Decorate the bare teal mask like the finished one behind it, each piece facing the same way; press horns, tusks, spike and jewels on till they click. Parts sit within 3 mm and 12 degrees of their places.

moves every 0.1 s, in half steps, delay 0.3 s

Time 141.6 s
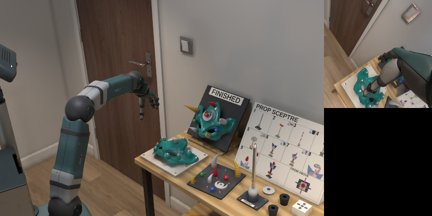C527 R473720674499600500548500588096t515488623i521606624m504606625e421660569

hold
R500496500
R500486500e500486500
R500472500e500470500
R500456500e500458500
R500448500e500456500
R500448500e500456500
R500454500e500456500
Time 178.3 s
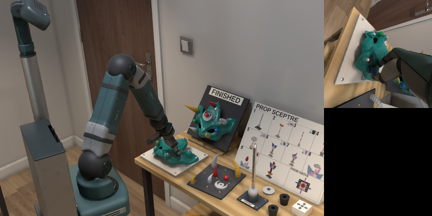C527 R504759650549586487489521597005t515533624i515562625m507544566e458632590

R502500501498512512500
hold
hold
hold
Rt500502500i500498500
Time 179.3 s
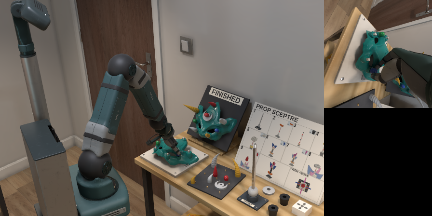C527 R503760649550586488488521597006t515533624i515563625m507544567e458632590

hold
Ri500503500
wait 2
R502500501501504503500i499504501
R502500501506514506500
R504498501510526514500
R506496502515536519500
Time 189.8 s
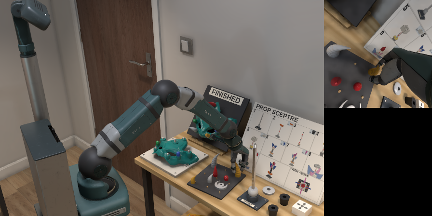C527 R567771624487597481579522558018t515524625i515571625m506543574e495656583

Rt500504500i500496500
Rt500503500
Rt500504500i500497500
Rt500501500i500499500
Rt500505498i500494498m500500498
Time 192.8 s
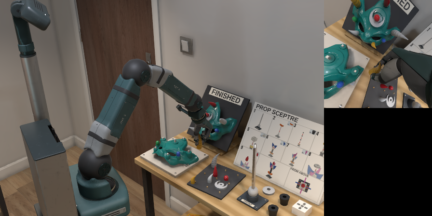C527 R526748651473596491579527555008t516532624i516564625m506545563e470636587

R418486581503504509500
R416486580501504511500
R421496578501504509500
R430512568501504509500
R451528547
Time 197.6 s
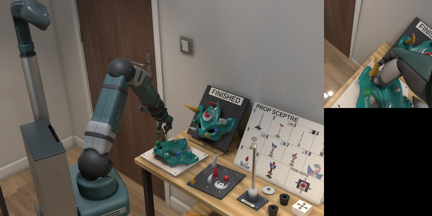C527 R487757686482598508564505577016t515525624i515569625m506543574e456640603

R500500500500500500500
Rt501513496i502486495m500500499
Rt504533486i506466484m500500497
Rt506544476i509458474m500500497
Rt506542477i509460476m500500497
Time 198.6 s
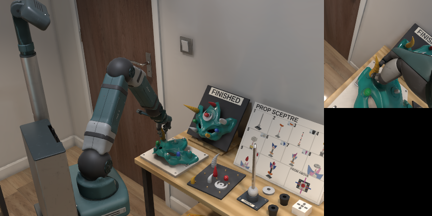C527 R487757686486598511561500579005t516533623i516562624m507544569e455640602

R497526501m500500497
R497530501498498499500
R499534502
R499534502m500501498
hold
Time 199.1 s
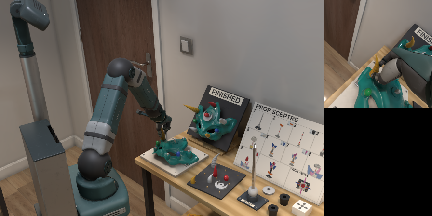C527 R487757686486598512561499579005t516533623i516562624m507544565e456640603

R497532501
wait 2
R497522501497500501500
R500514500
R500506500
R500500500
R500496500
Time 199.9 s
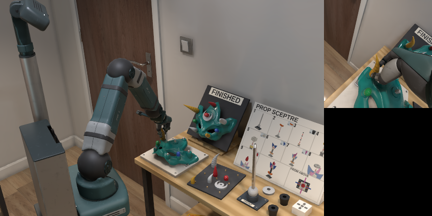C527 R487758686486598512561499579005t516533623i516562624m507545562e456641603

R500494500
hold
hold
hold
R498494499
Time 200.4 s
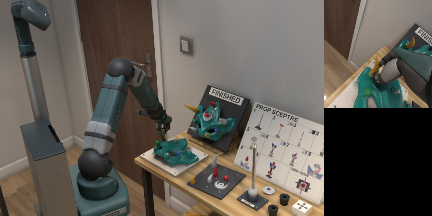C527 R487757686486598511561500579005t516532623i516561624m507545562e455640602

R498490499
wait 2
R500494500t503527489i505473488
R500496500t501505499i501495499
Rt500499500i500502500
Rt500497500i500504500
Rt500493500i500506500m500500502
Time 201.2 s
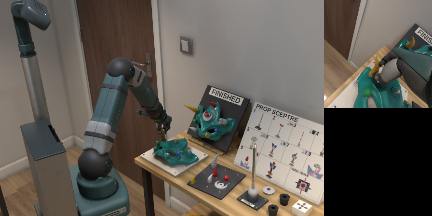C527 R487757686486598511561500579006t516532623i516562624m507545562e455640602

Rt500492500i500508500m500499506
Rt500495501i500503501m500499508
Ri500501501m499499507
R499504497m499500505
R499506497t500501500
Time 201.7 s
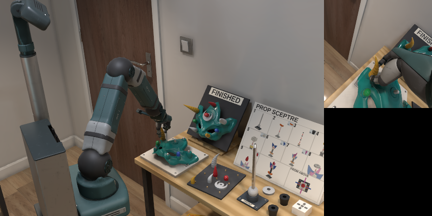C527 R487756686486598511561500579018t516524624i516570625m507544566e455640602

R501506498m500500502
Rm500500502
hold
R500500500
hold
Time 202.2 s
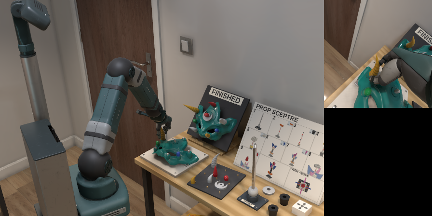C527 R487757686486598511561500579018t516523624i516570626m506543573e455640602

R501484498
R503464497
R504444495500502500500
R506434494t499502500i499498500
R520442477495506503500t500504499i500495499
R539458458490510505500t500501500i500499500
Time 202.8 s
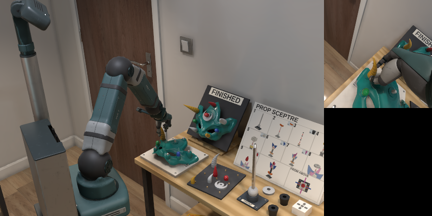C527 R487753686486598511561500579018t516523624i516570626m506543574e455638601

R555486438484516510500
R566508424480520510500
R573522416479522512500
R576526413479522514500
R579526412479524514500
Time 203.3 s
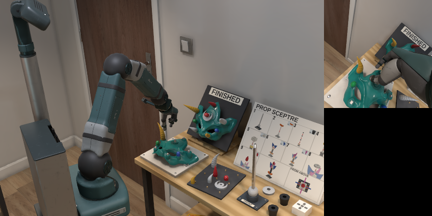C527 R495743676482598504568509573016t515525624i516569626m506543574e454632592

R579526412481524515500
R579526412480524517500
R579526410482526517500
R579526410482526517500
R577526409484526518500
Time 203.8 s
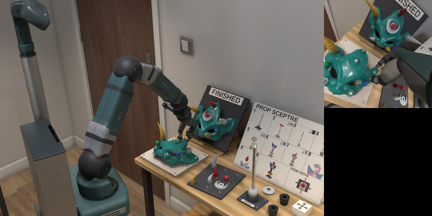C527 R512749656471595493578528557016t515525624i516569626m506543574e464634588

R577526409484524518500
R577528411486524519500
R571528416488524519500
R564530424488522517500
R544532447492514512500
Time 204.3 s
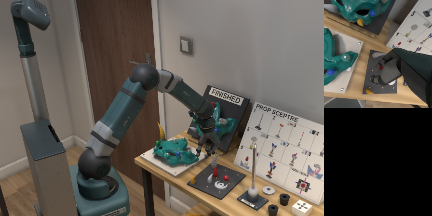C527 R532756631452587487582549530016t515525624i516569626m506543574e478640585

R524532472496508507500
R507522490
R501512496
R500504500
hold
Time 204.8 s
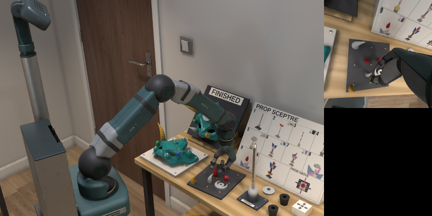C527 R544763617440580489578561514016t515525624i516569626m506543574e491650581

hold
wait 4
R499498502
hold
hold
hold
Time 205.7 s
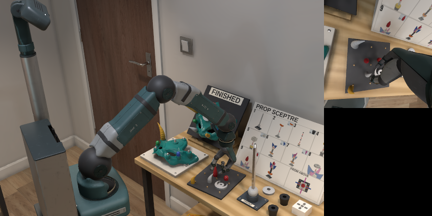C527 R544764617441580489578560515016t515525624i516569626m506543574e491651581

R492510498500502500500
R482522496500506500500
R474532496
R474534496t500504500i500496500
R478528495i500495499m500500499
R487518496i500497500m500501500
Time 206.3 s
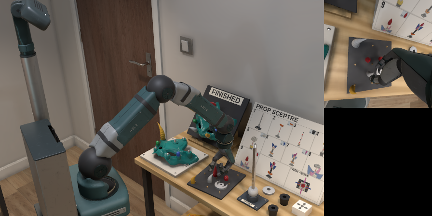C527 R541767617440580490579560513016t515525624i516569626m506543574e491651582

R492510498t500503499i500496499m500500499
Rt500499500i499500500m500500501
Rt499500500
Rt500503500i500497500
Rt500504500
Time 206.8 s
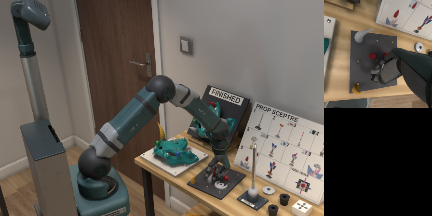C527 R537772616440580490579560512009t516529624i516564625m506543573e491651582

Rt500504500i500495500
Rt500503500i501496500
Rt500501500i500499500
Rt500503499i500498499m500500498
Rm500500497
Rt500505499i500496499m500500497
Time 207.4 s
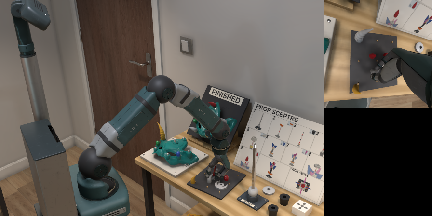C527 R537772616440580490579560512005t515532624i516561626m506543574e491651583

Rm500500497
Rm500500497
Rm500500497
R500496500
R500482500
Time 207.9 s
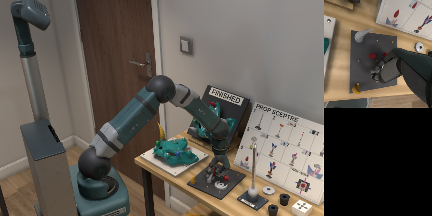C527 R537772616440580490579560512004t515533624i516560625m506544571e491651583

R499466502500498500500
R494446506501492498500i501497499
R482438515501482498500
R459446535501460498500
R438464556501440498500t501503499
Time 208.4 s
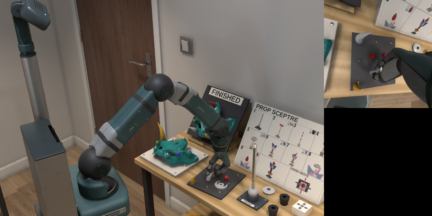C527 R537769616441580490579560513002t515534624i516559625m506544568e490649582

R427476565501430496500
R425478564501428496500
R424480560501426496500
R426482562501426496500
R424482562502428494500
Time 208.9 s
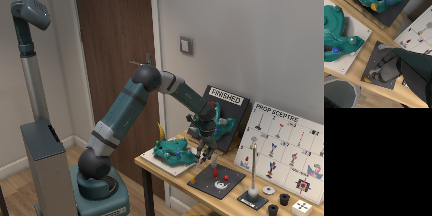C527 R524757627453582467567558547002t516534624i516559625m506544568e479641585

R424480560502428494500
R423480557502428494500
R423482557502428494500
R423482557502430494500
R423482557500430494500
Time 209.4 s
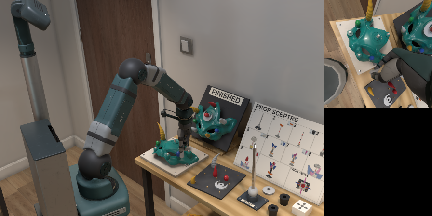C527 R508752640483584448531555578002t516534624i516559625m506544568e467637591

R423482557500428494500
R424484555502428494500
R427486552502432494500
R433492546502440494500
R454506532501460496500
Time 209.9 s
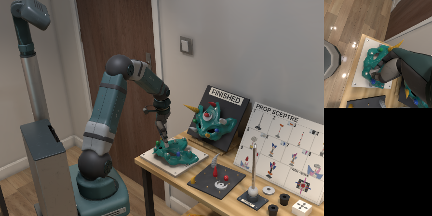C527 R490748655521584450480554582002t516534624i516559625m506544568e456635595

R476520515501478498500
R492518506
R496510501500498500500
hold
hold
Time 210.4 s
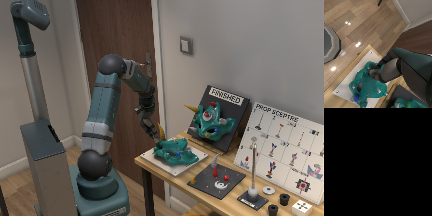C527 R477748665545583466448555566002t516534624i516559625m506544568e449635599

hold
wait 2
R496510499500498500500
R493520496500496500500
R493524496500496500500
R495520496
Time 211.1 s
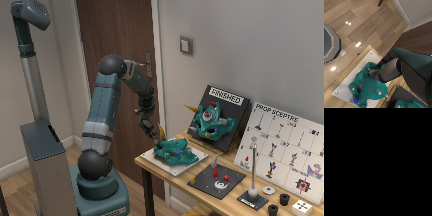C527 R477749665545583466448554566002t516534624i516559625m506544568e449636600

R498516499
R500512500
R503506499
R505504497
R505502497
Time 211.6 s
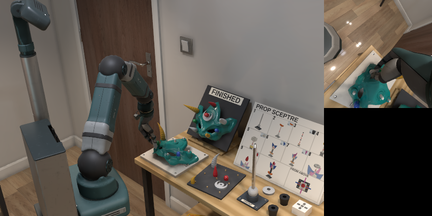C527 R476754665545583467447555565002t516534624i516559625m506544568e449637601

R507502498500502500500
hold
hold
hold
Rt501501500i500499500
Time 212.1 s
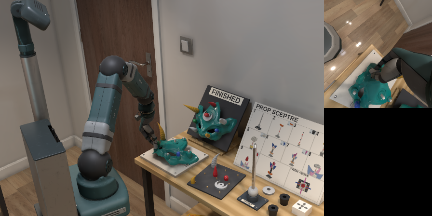C527 R477755664545583467447555565002t516534624i516559625m506544568e449638602

R501502498t500499500i500500501
Rt500498500i500502500
Rt500496500i500504500
Rt500496500i500505500
hold
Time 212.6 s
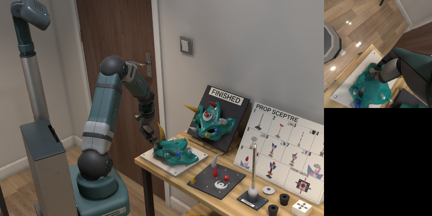C527 R477755664545583467447555565003t516533624i516559626m506544568e449638602

Ri499503500m500500502
Rt500499500m500499503
Rt499499500m500499504
Rm500500502
Rm500500502
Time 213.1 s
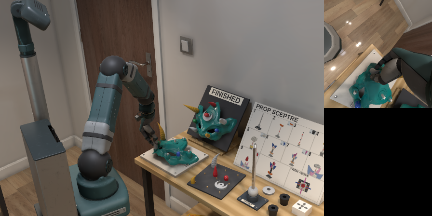C527 R477755664545583467447555565010t516529624i516565625m506544569e449638602

Rt500499500i500501500m500501502
R500500500503504499500
R502500501506512500500
R503500499511524499500
R503502499516534501500
R505500497520542502500
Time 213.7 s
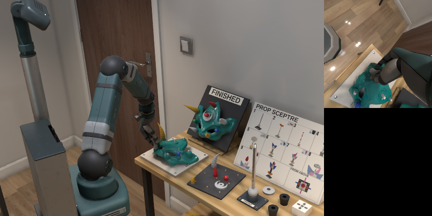C527 R477755664545583467449554567012t515528624i516567625m506544574e449638602

R505500497524548503500
R505500497526550504500
R503502497527548507500
R506502495527548508500
R506502495527548508500
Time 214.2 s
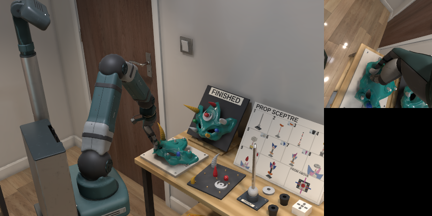C527 R477756664533588467471542586012t515528624i516567625m506544574e450635598

R506502494528546511500
R504500493530546512500
R504500493527542513500
R506502495525538512500
R505502497522532511500t500503500i500496499
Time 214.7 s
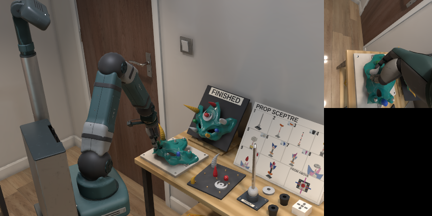C527 R478757664515597480510519598012t515528624i516567625m506544574e450632594

R503502497518524508500t501512497i501487496m500500498
R501500496511514506500t500504500i500496500m500500501
Rt500499501i500502501m500500501
Rt501513496i502488496m500500499
Rt504533485i506469485m500500497
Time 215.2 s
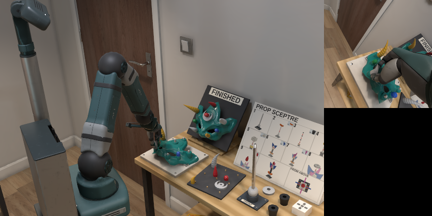C527 R478757663500600500540500592004t515532623i516560624m506544573e450631591

Rt506543475i508460475m500500497
Rm500500497
R500502500m500500497
R502508501m500500497
R502514501m500500497
